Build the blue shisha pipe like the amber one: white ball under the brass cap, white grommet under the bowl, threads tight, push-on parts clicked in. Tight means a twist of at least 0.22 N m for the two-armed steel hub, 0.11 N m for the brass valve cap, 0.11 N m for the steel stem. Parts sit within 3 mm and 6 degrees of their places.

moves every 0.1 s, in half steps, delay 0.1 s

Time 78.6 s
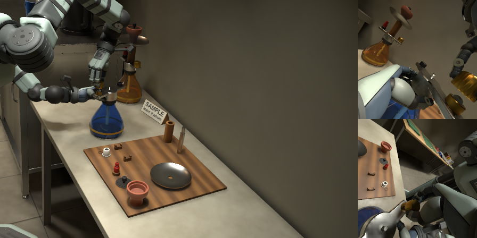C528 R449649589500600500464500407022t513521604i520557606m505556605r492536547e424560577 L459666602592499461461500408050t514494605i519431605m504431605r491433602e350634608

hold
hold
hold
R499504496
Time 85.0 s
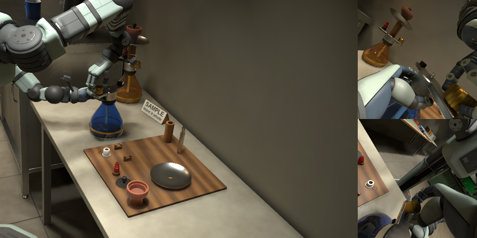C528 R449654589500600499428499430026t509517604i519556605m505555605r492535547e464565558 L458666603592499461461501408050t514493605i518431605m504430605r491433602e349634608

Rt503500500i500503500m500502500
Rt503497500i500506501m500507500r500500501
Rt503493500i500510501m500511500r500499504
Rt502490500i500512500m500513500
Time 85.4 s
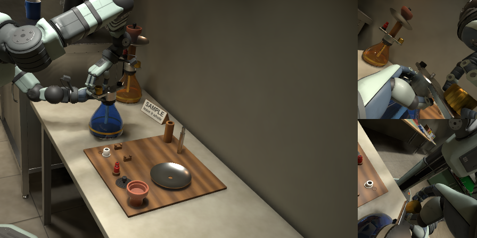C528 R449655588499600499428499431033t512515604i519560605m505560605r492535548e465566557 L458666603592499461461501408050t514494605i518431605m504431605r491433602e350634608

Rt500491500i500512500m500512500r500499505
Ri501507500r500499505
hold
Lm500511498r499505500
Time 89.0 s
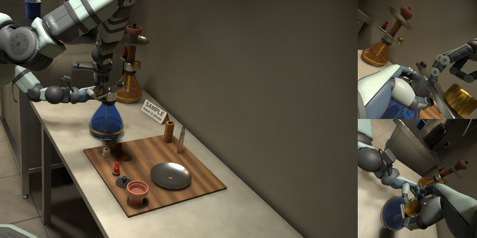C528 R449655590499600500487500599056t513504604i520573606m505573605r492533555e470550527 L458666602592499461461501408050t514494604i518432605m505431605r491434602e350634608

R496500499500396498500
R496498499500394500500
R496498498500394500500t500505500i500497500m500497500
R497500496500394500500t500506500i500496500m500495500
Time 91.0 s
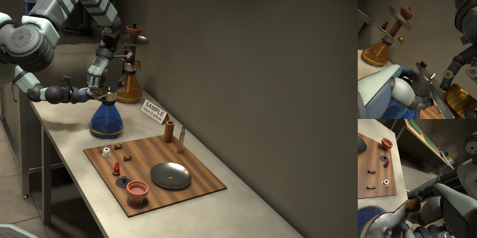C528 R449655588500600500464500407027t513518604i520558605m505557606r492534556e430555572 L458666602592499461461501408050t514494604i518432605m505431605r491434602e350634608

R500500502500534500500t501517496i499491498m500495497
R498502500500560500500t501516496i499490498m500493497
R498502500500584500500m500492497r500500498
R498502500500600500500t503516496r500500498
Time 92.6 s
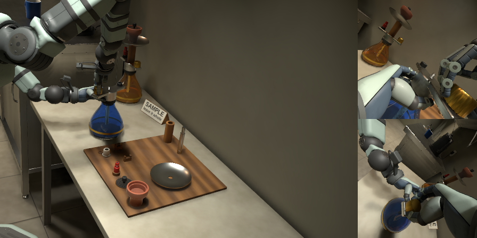C528 R449654590499600500489500599022t512519605i521555605m505555604r492535547e467547530 L458666603592499460460501408050t514494604i518431605m505431605r491434602e350634608

R502502502500580498500
R504502502502572498500
R504500502502570498500
R504500502500570498500
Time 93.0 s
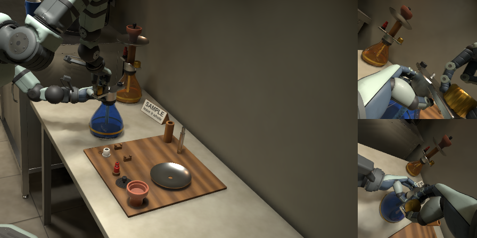C528 R450655589499600500545501589022t512519605i521555605m505555604r492535547e451540545 L458666603592499460460501408050t514494604i518431605m505431605r491434602e350634608

R502500502501570496500
R502500502501572496500
R504500502500584498500e422520541
R504500501500598498500t506524492i497490496r500501499e460522531
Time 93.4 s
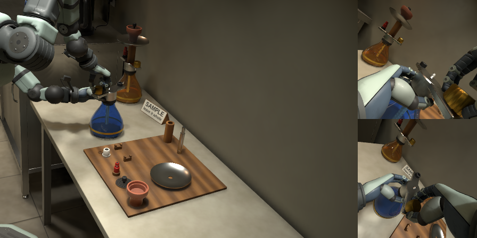C528 R450655589499600500585501553022t511519605i521554605m505555605r492535547e424540560 L458666603592499460461501408050t514494604i518431605m505431605r491434602e350634608

R504500501500604498500
R502500498500608498500
R500500498500608498500
R500500498498606498500
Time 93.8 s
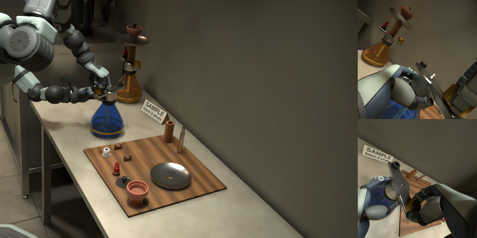C528 R450655589499600501598501478023t512520604i520555605m505555605r492536546e418544566 L458666603592499461461501408050t514494604i518431605m505431605r491433602e350634608

R500500498498606500500
R500500498500606500500
R499500496500606500500
R499500496500606500500
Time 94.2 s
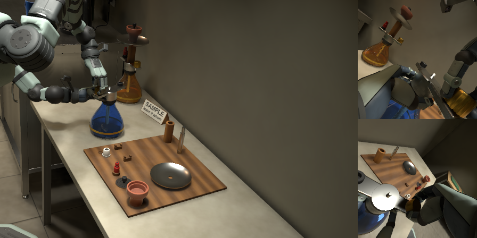C528 R449655589500600501553501415023t512520604i520556605m505556605r492536546e426551570 L458666603592499461461501408050t514494604i518431605m505431605r491433602e350634608

R498500498498606500500
R498500498498606502500
R497502496500606502500 Li500519497m498511497r499505499
R497502496500602500500t503518495i499491498m500494498
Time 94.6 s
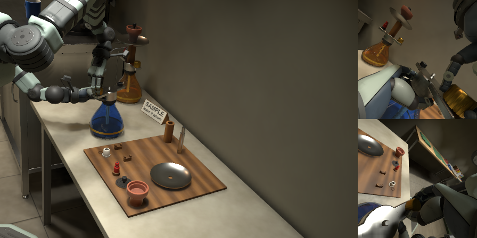C528 R449655589500600500477500403023t513520604i520556605m505555605r492536546e444558569 L458666603592499461461501408050t514494604i518431605m505431605r491434602e350634608

R496500498498584500500t501506499i500497500m500498500
R496500498498560502500t499500500i500501500m500501500
R497502496500532500500m500501500
R496502498500510500500t501500500i500502500m500501500
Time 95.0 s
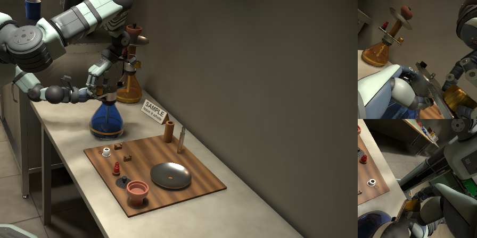C528 R449655589500600500429500429026t512518605i520557605m505556605r492536546e464565558 L459666603592499461461501408050t514494604i519431605m503431605r490434602e350634608

Ri500502500m500502500
Rt501499500i500504500m500504500
Rt501495499i500506500m500507500r500499503
Rt500492499i500509500m500510500r500498505
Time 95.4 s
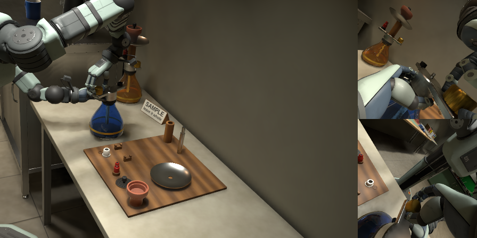C528 R449655589500600500428500431030t513516605i520560605m505559605r492536546e466566557 L459666603592499461461501408050t514494604i519431605m503431605r490434602e350634608

Rt500490499i500511500m500511500r500498506
Rt500491500i500510500m500510500r500498505
Rt500495500r500499504
hold
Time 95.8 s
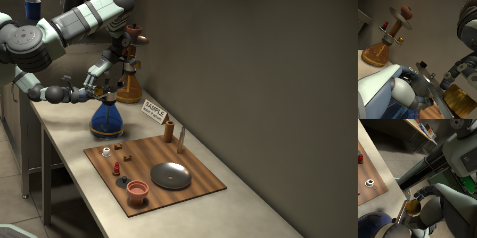C528 R449655589500600500428500430053t513506604i520572605m505571605r492534553e465566557 L459666603592499461461501408050t514494604i519431605m503431605r490433602e350634608

Rr500500502
R498498498500486500500m500501500
R500498498500464500500
R500498500500436498500
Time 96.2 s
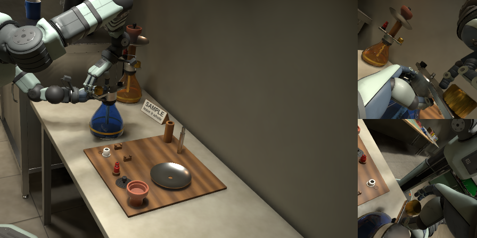C528 R449655588499600500434500425055t513505604i520573605m505573605r492533555e464565558 L459666603592499461461501408050t514494604i519431605m503431605r490434602e350634608

R498498500500412498500
R500498500500398500500
R502498500500392500500
R502498498500392500500
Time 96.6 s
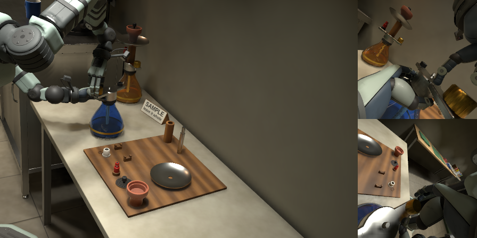C528 R449655589500600500495500400056t513505604i520573605m505574605r492533555e445559569 L459666603592499461461501408050t514494604i519431605m503431605r490434602e350634608

R502498498500394500500
R502498500500392500500
R502498500500392500500e447470489
R502500502500392500500
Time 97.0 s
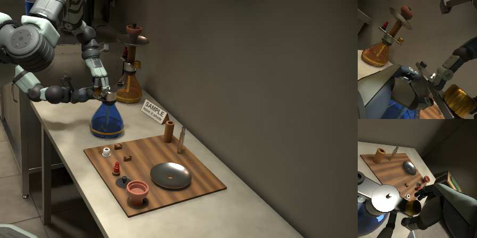C528 R450655589500600500569500428056t513505604i520573605m505574605r492533555e426551571 L458666603592499461461501408050t514494604i519431605m503431605r490433602e350634608

R502500502500394500500
R500500502500394500500 Lt500462491i497519497m500511498r501505499
R500498502500394500500
R499498504500390500500
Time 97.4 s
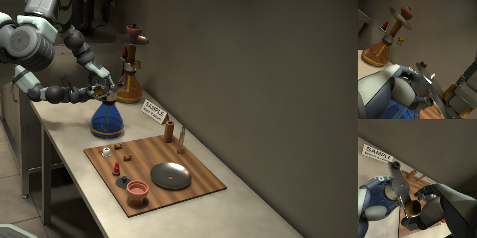C528 R450655589500600499600500500056t513505604i520573605m505574605r492533555e419544566 L458666603592499461461501408050t513494604i518431605m503431605r490433602e350634608

R499500504502392500500
R500502502502402500500
R500500502500418500500
R500500502500428500500e626504429
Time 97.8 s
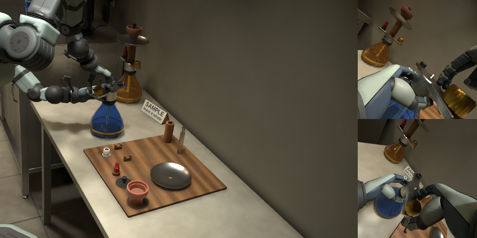C528 R450655590499600500573501568056t513505604i520573605m505574605r492533555e430540559 L458666603592499461461501408050t513493604i518431605m504431605r490433602e350634608

R498500500500430500500
R498502498500432500500
R498500500500432498500
R496500499500426498500
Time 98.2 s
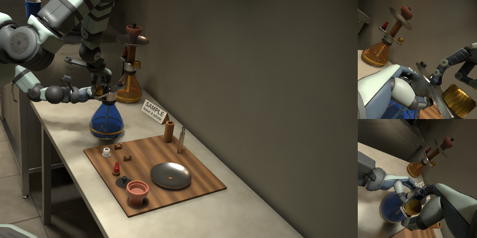C528 R450655590499600500531500595056t513505604i520573605m505574605r492533555e457543542 L458666603592499461461501408050t513493604i518431605m504431605r491433602e350634608

R496500499500414500500
R496500499500402500500t500504501i500498500m500498501
R496500499500394500500t500507501i500495500m500495501
R496500499500392500500m500495500
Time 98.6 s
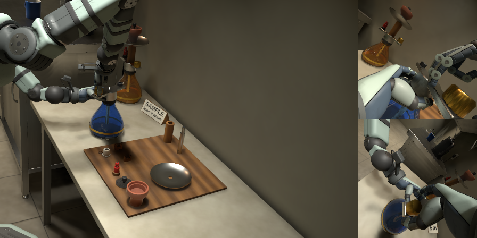C528 R449655590500600500466500594053t513507604i520572605m505573605r492533555e471551526 L459666603592499461461501408050t513493604i518431605m504431605r491433602e350634608

R496500498500392500500i500495500m500495500
R497498496500392500500t499500500i500499500m500499500
R497498496500392500500t500506499i500497500m500496499r500500499
R496498498500392500500t500500499i500498500m500498500r500501500
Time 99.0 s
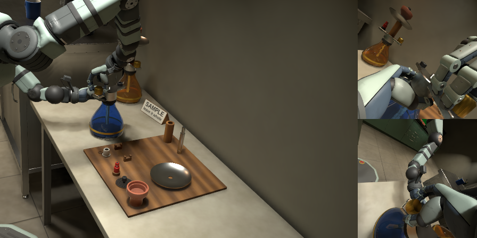C528 R449655590500600501408500540044t513511605i520568605m505568606r492533555e471553534 L458666603592499461461501408050t513493604i518431605m504431605r491433602e350634608

R499498496498394498500t500502500m500498500
R499498496498398500500t500508499i500494499m500494499r500500498
R496498498500416500500t500501500i500498500m500498500r500499500
R498500498500442500500t500503500i500496500m500496500r500500501
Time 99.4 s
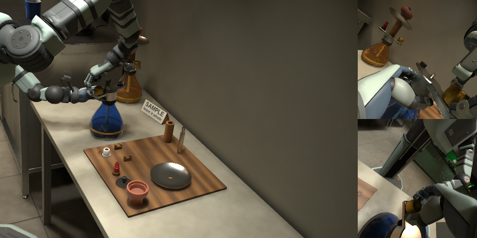C528 R449655589500600500407500464034t513517604i520563605m505563605r492534554e460554553 L458666603592499461461501408050t513493604i518431605m504431605r491433602e350634608

R498498498500472500500t500498500i500496500m500496500
Ri500495500m500495500
R500500498500500500500t500499500i500495500m500495500
R500500498i500496500m500496500
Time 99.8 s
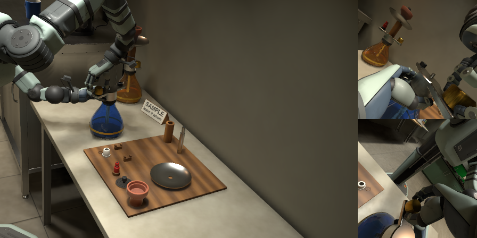C528 R449655589500600500415500447030t513516604i520559605m505559605r492534556e454554559 L458666603592499461461501408050t513493604i518431605m504431605r491433602e350634608

Ri500495500m500495500
Ri500495500m500495500
Rt500503500i500499500m500499500
Rt501512498i499496498m500496498r500500498
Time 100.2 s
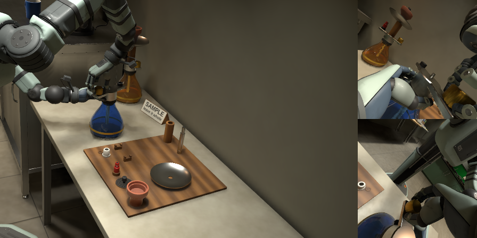C528 R449655589499600500415500447027t513515604i520555606m505555606r492534556e454554559 L458666603592499461461501408050t513493605i518431605m504431605r491433602e350634608

Rt501520495i499492497m500492496
Rt502522494i498489496m500490495r500500497
R498498500500502500500t502521494i498488496m500489495
R498498500500522500500r500500498
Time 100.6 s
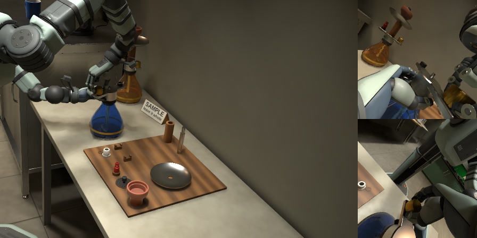C528 R449655589500600500415500447023t513519604i520555605m505554605r492534553e454554559 L458666603592499461461501408050t513493605i518431605m504431605r491433602e350634608

R498500500500546500500t502521494m499489496r500500498e545504459 Lt501463491i499520497m500512497r499505500
R500500500500574500500i499488497r500500498
R500500500500594500500
R498500502500604500500r500500498
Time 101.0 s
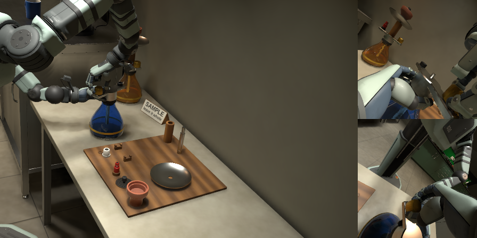C528 R449655589500600500401500487023t512519604i520555605m505554605r492534551e462554551 L459666603592499461461501408050t513493604i518431606m504431605r490433602e350634608

R498502502500608500500
R500502502500608500500
R500502502500606500500r500501498e523500428
R500502502500606500500
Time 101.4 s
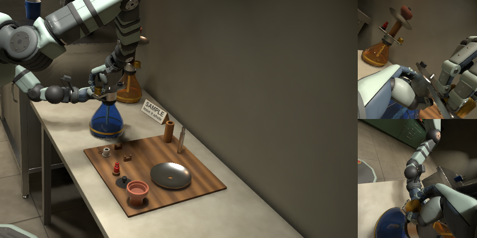C528 R449655590500600500422500562023t512519604i521554605m505554605r492534549e472553533 L458666603592499461461501408050t513493604i518431606m504431605r490433603e350634608

R500502502500604498500
R502502502498606498500
R502502500500602500500t504522494r500501499
R502500500500590498500
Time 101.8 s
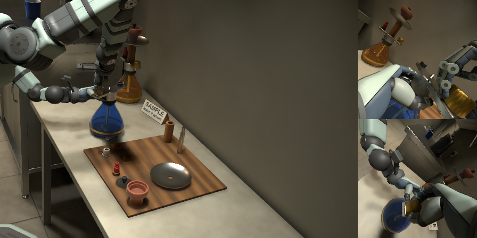C528 R450655590499600500498500600023t512519604i521554605m505554605r492535548e470549528 L458666603592499461461501408050t513493604i518431606m504431605r490433603e350634608

R502500500500576498500
R502500500500570498500
R502500500500570500500
R500498502502570500500
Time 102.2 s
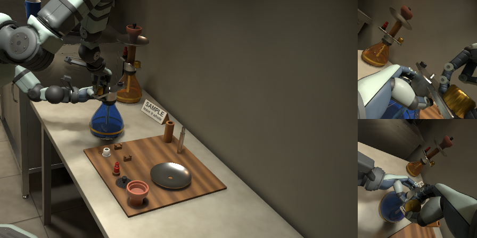C528 R450655590500600500544500590023t513518604i521554605m505553605r492536547e456543542 L459666603592499461461501408050t513493604i518431606m504431605r490433603e350634608

R500498502502572500500
R502498500502582500500
R502498500500594500500e403514552
R502498500500602500500
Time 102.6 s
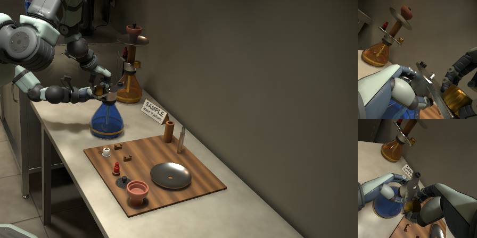C528 R450655589499600500585501552023t513518604i521554605m505553605r492536547e430541559 L458666603592499461461501408050t513493604i518431606m504431605r490433603e350634608

R502498498502606500500
R500498498502608498500
R500498498500610500500
R498498498500610500500
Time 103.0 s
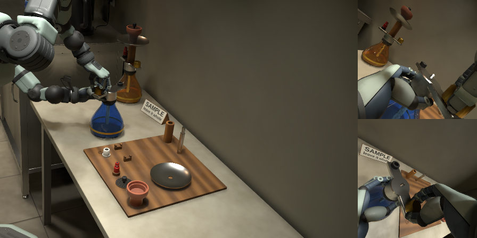C528 R450655589500600500597500477023t512518604i521553605m505553605r492536547e420545566 L458666603592499461461501408050t513493604i518431606m504431605r490433603e350634608

R498498498502608500500
R498498498502608502500
R498498498502610502500
R498498500502608502500
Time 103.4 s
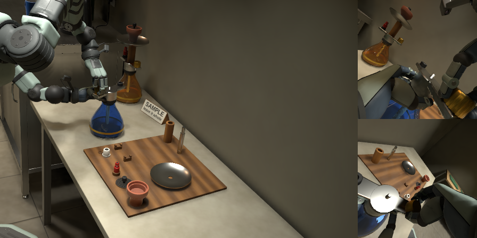C528 R450655589501600500551500414023t512518604i521554605m505553605r492536547e427552571 L458666603592499461461501408050t513493604i518431606m504431605r490433603e350634608

R498500500502608502500
R498500500501610504500
R498500500501608504500t503521494m500491496
R498500500500594502500t502511498i499495498m500496498
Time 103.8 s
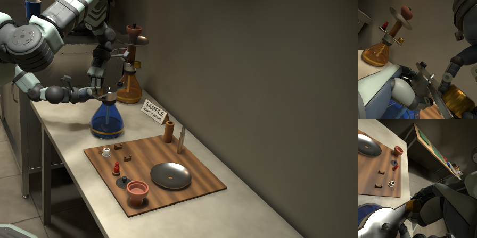C528 R449655589501600500473501404023t511518604i521554605m505554605r492536547e446559569 L458666603592499461461501408050t513493604i518431606m504431605r490433603e350634608

R498500500500572502500t502500500i500501500m500499500
R498500500500546502500t503499500m499499500
R498500498500520500500i500501500m499500500
Rt502499500i500501500
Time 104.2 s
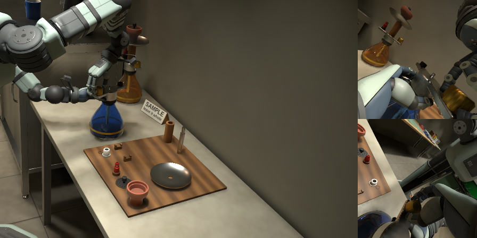C528 R449655589500600500433500426026t511517604i521555605m505555606r492536547e463565560 L458666603592499461461501408050t513493604i518431606m504431605r490433603e350634608

R498498500t501499500i500502500m500501499
Rt502495500i500506500m500506499r500500501
Rt501493500i499510500m501510500r500499504
Ri499511500m501511500r500498505
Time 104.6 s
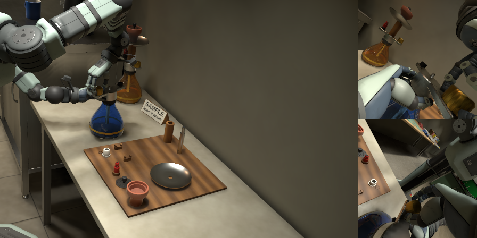C528 R449655589500600500433500426032t512514604i521559605m505559605r492536548e464566559 L458666603592499461461501408050t513493604i518431606m504431605r490433603e350634608

R498500500500488500500t500497500i499507500r500498506
R500500500500468500500t500501500
R500498500500442500500r500500503
R500498500500414500500r500500502
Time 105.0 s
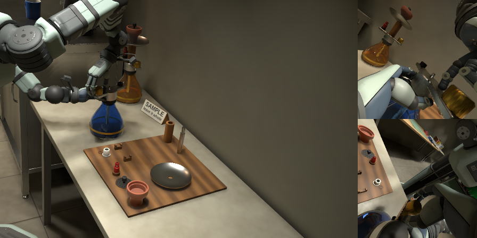C528 R450655589500600500446500416045t513510604i520567605m505568605r492534554e460564562 L458666603592499461461501408050t513493604i518431606m504431605r490433603e350634608

R500498498500412500500 Lr501506499
R500498498500430500500
R500498498500454500500
hold
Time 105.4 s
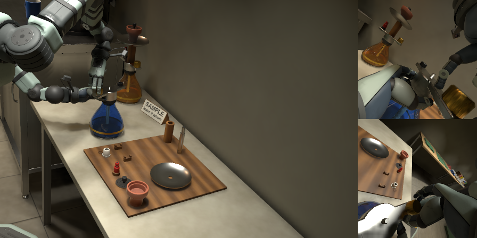C528 R450655589499600500500500400044t513511604i520567605m506568605r492534555e443558570 L458666603592499461461501408050t513493604i518431606m504431605r490433602e350634608

hold
hold
Rt500501500
R496500499t500509500i500496500m500496500r500500499
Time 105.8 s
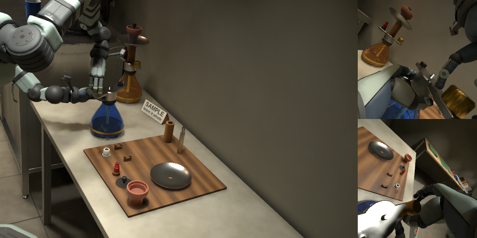C528 R450655589500600500505500400044t513511604i520567605m506568605r492534555e440557571 L458666603592499461461501408050t513493604i518431606m504431605r490433602e350634608

Rt500501500i500499500m500499500r500500501
Rt500503500i500496500m500496500r500500501
Rt500504500i500495500m500495500r500500501
Rt500504500
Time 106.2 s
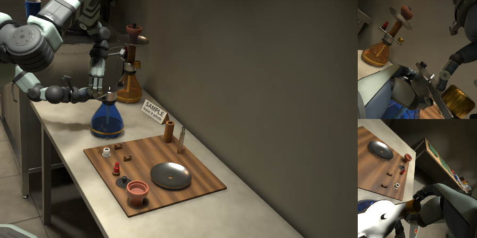C528 R449655589500600500505500400037t513515604i520564605m505565605r492534556e440558571 L458666603592499461461501408050t513493604i518431606m504431605r490433602e350634608

Rt500504500i500495500m500496500
Rt500499500i500495500m500496500
Ri500495500m500496500
Ri500495500m500496500
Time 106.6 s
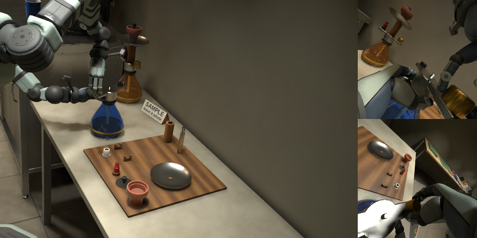C528 R449655589500600500505500400029t513517605i520558605m505559605r492534556e440558571 L458666603592499461461501408050t513493604i518431606m504431605r490433602e350634608

Ri500495500m500496500
Ri500499500m500496500
Rm500496500
Rt501511498i499493498m500497498r500500499
Rt502524494i498487496m499491496r500500497
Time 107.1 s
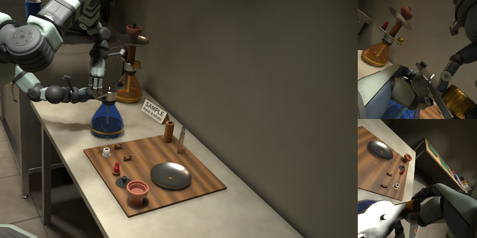C528 R449655589500600500505500400027t513516605i520556606m506555605r492534556e440558571 L458666603592499461461501408050t513493604i518431606m504431605r490433602e350634608

Rt502527492i498485495m499489495
Rt502525492
Rt502526492i498484495m500487495r500500498
R498500498500508500500r500500498
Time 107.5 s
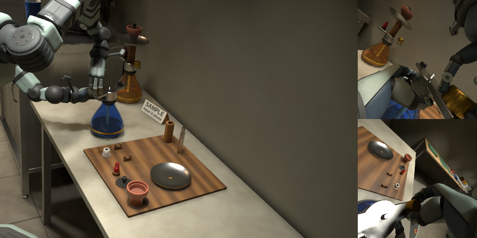C528 R449655589500600500505500400023t513519604i520554605m505555605r492534553e440558571 L458666603592499461461501408050t513493604i518431606m504431605r490433602e350634608

R498500498500518500500t502527491r500500498
R500500500500528500500t502528490i497484494r500500498
R500500500500536500500t502529489m499487494r500500498
R500500500500540500500t504529490r500500498
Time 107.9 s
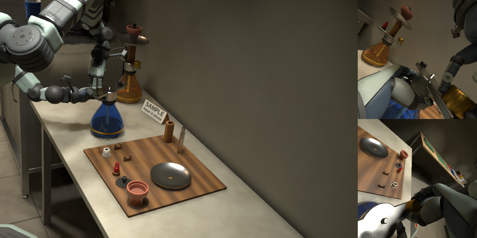C528 R449655589500600500492500400022t511519604i521553606m506554605r492534551e443559570 L458666603592499461461501408050t513493604i518431606m504431605r490433602e350634608

R498500500500542500500t506527491m499487494r500500498
R496500499500534500500t509529489i497484494m499485493r500501498
R496500501502524500500t511533487i497483493m499483492
R496500501502512500500t512534486i497482493m499482492
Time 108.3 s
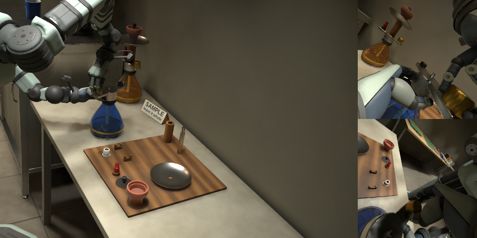C528 R450655589500600500463500407021t506520604i520552605m505555605r492535548e453562566 L458666603592499461461501408050t513493604i518431606m504431605r490433602e350634608

R498500500500504500500t513534485r500501499
R498500500i496482492
hold
Rt513534485i494482492m498482491
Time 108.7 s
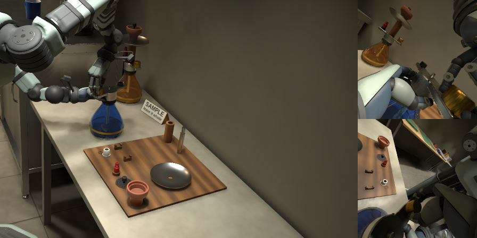C528 R449655589500600500460500409020t507520604i523551605m506555605r492536547e453562566 L458666603592499461461501408050t513493604i518431606m504431605r490433602e350634608

R500500498500506500500
R500500500500512500500t514534485
R500500500500516500500i493481491m503485492
R500500498502514500500
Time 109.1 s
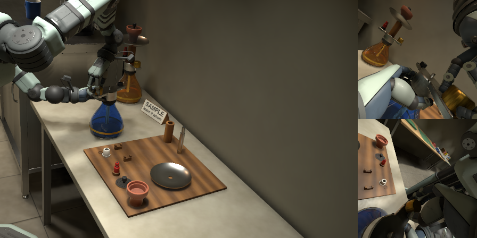C528 R449655589500600500456499410018t508521604i524552605m501552604r492536547e454563566 L458666603592499461461501408050t513493604i518431606m504431605r490433602e350634608

R500500498502510498500t514533485i492478490m503486493
R502500496500504498500
hold
Rt513533485i492476489
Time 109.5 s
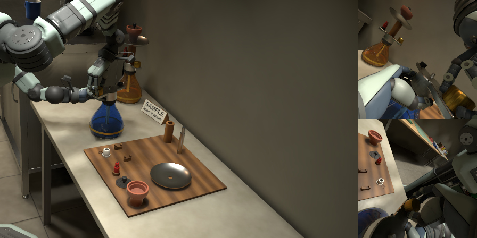C528 R449655589500600500450500413020t510521604i525554606m505553604r492536547e457563564 L459666603592499461461501408050t513494604i518431606m504431605r490433602e350634608

Rt511526490i492480491m500489495
R502500498500504500500t504509498i498493498m500496498
R502500498500506500500t500499500i503499500m500501500
Ri503500500
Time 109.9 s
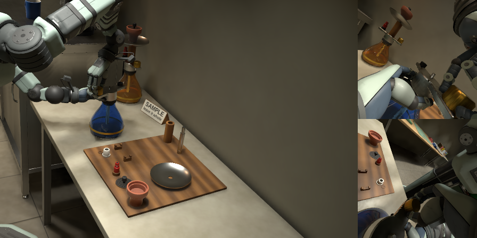C528 R449655589500600500450500414021t510520604i521555606m504552604r492536547e457564564 L459666603592499461461501408050t513493604i518431606m504431605r490433602e350634608

Rt501500500i502501500m500501500
Rt501500500m500501500
Rt502498500i501503499m500503500
Rt502495500i500507499m500508500r500499502
